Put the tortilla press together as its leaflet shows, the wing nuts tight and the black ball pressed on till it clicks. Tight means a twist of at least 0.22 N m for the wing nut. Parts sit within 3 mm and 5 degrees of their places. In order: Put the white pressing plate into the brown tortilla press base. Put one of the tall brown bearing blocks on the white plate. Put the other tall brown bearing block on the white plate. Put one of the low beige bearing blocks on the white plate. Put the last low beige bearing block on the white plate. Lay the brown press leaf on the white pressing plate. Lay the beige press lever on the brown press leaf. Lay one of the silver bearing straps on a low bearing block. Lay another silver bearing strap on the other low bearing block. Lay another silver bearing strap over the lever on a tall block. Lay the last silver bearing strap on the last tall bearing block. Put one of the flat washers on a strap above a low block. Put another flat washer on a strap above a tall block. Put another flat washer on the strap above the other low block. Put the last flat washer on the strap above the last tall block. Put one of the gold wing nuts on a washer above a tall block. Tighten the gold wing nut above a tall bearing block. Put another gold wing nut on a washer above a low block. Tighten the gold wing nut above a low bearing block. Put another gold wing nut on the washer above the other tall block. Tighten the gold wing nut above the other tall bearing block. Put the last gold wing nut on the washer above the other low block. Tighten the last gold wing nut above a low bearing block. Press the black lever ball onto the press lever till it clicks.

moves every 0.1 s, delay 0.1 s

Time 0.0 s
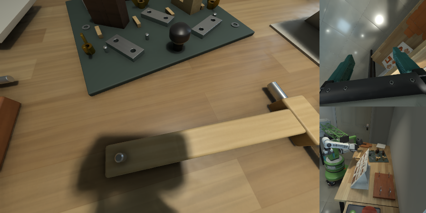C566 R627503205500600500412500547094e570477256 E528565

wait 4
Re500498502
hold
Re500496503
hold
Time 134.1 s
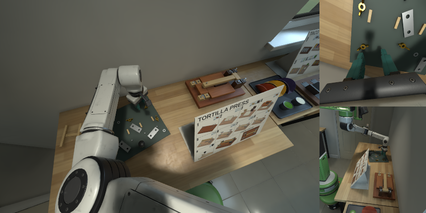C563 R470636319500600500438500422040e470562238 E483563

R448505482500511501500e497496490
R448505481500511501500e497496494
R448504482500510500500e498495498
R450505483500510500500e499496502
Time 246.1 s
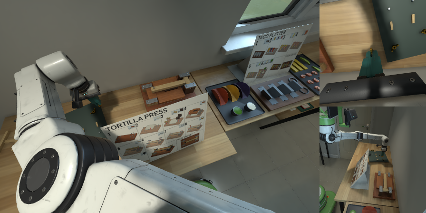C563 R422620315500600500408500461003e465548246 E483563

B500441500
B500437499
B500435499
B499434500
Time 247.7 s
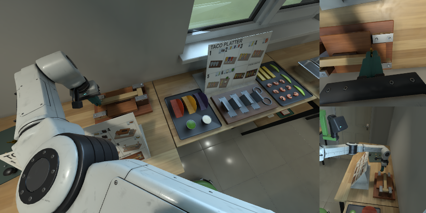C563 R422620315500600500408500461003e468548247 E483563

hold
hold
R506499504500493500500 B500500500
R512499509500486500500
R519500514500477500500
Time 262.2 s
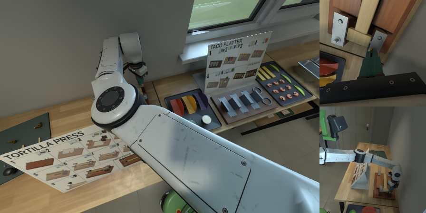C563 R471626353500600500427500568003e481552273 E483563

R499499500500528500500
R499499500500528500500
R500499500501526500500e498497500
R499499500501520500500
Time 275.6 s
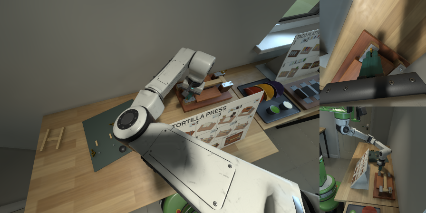C563 R540631331500600500410500544003e485568268 E483563

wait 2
R500500500
R500501500
R500502500
R500503500
R500503500
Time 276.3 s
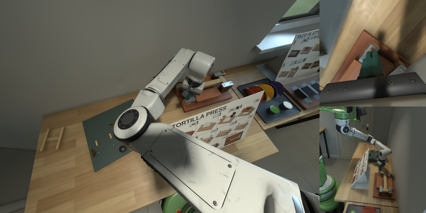C563 R540632331500600500410500544003e486569268 E483563

R500503500
R501503500
R501504499
R500504499
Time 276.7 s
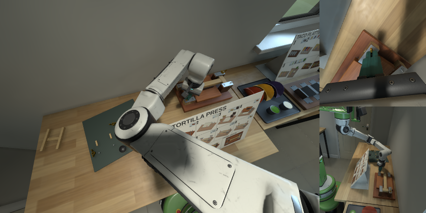C563 R540633331500600500410500544003e486569268 E483563

hold
R500501500
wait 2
R500501500500522500500e497490505
R500501500500544500500
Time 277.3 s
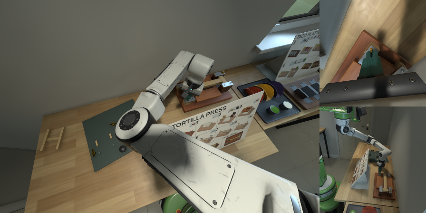C563 R540634331500600500410500544003e486570268 E483563

R500501500500553500500
R500501500500554500500
R500501500500554500500e496482508
R500501500501554500500
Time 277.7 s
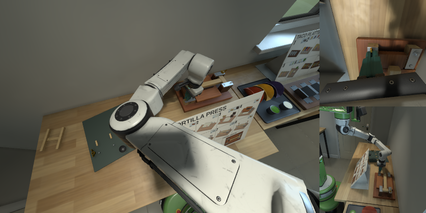C563 R540634331501600500458501591003e484563270 E483563

R500501500501555500500
R500501500500555500500
R500501500500554500500e499485507
R500501501500554500500
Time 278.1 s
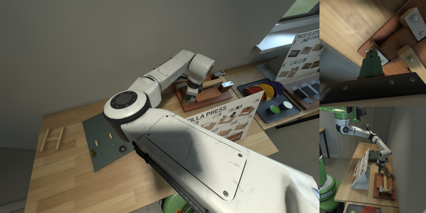C563 R540634331500600500535500594003e483557273 E483563

R500501501500555500500
R500501501500554500500e500488506
R500501501500554500500
R500501501500551500540
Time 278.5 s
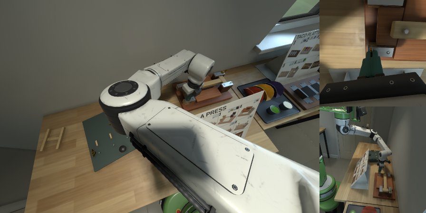C563 R540634331500600499591500541003e483551276 E483563

R500501501500532500540
R500501501500512500540
R500501501500502500540
R500501501500500500540
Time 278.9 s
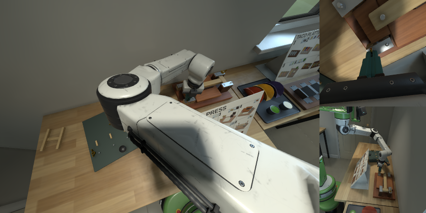C563 R540634330499600500600500494003e483549277 E483563

R501500500500500500534
hold
hold
hold
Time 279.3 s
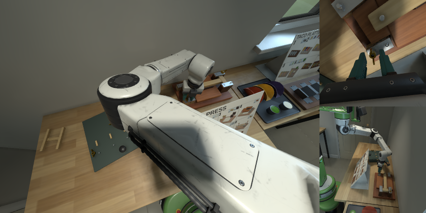C563 R540635331499600500600501494037e483549277 E483563

hold
R499500498
R495500491e494496494
R491499484
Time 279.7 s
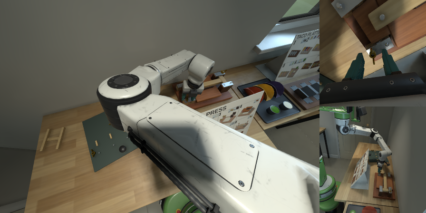C563 R539635330499600500600501494044e483549277 E483563

R487499483
R485500487
R482500494
R480499502
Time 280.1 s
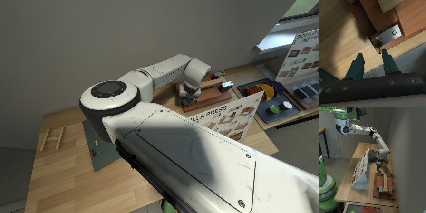C563 R534635324500600500600500494044e478547271 E483563

R482499513
R488500523
R498500530
R505500531
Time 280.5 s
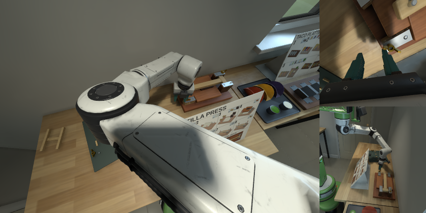C563 R528635330500600499600500494044e478547270 E483563

R514500522e515501520
R520500510e512499516
R521500499
R519500491
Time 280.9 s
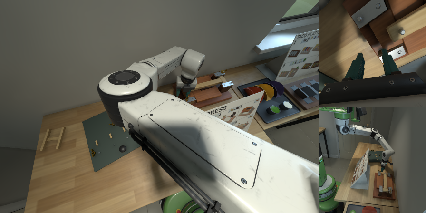C563 R534635338499600499600501494044e484548278 E483563

R511500477
R504500466
R495500467
R489500478
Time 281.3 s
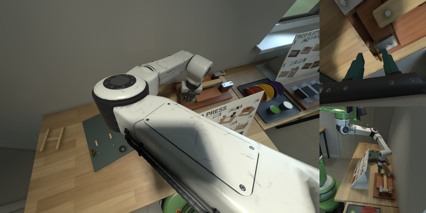C563 R537635328499600500600501494044e482548276 E483563

R482500490
R478500499e491494489
R480499509
R487499519500500500500
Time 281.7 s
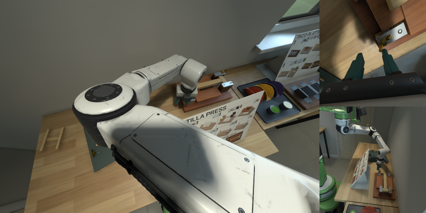C563 R530635325500600500600500494044e477547269 E483563

R496500529
R504500533
R512500526
R518500513
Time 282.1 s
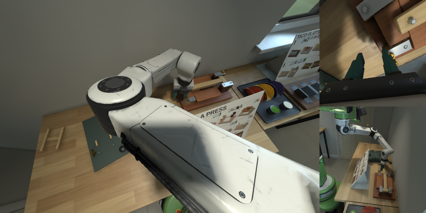C563 R529635336500600500600500494044e481547274 E483563

R520499501
R520500493e505497507
R515500480e497497497
R506500469
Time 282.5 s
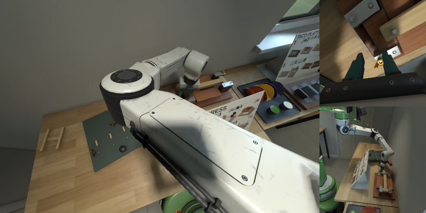C563 R537635336500600500600500494044e484548279 E483563

R497500468
R491500475
R484500487
R479500496
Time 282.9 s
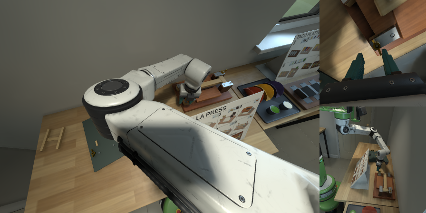C563 R535635325500600500600500494044e479547272 E483563

R480500506
R485500515
R493500527
R501499534
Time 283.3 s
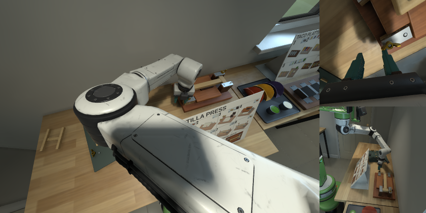C563 R528635328500600500600500494044e477547269 E483563

R509499529e516500523
R516500517e514499519
R520500505
R521500496
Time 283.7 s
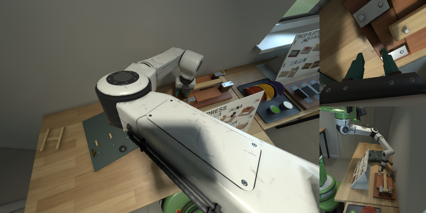C563 R532635338500600499600500494044e483547278 E483563

R517500483
R509499473
R500499469
R493500471
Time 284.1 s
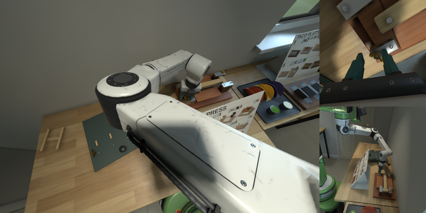C563 R538635330500600500600500494044e483548277 E483563

R484501482
R479500493e490495487
R480500503
R484500512
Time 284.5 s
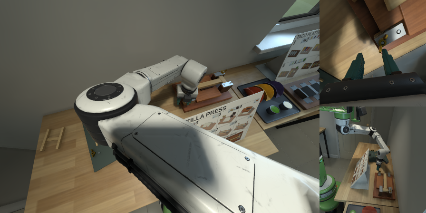C563 R531635324500600500600500494044e477547270 E483563

R491500525
R499500534
R507500528
R512499514
